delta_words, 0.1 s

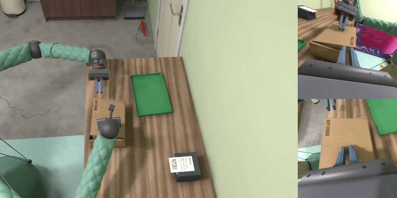R -130 1264 821, -12 70 70, 99 0 17, 12. L -194 1255 997, 11 24 -96, -99 -9 -13, 12. Base. Camera 1382, 5 80 60, 100 -6 0

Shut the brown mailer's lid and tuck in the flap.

R left 4 down 19 near 2 cw 2 open 1 L right 50 up 31 near 25 tipaway 19 cw 2 tipright 1 B500500500
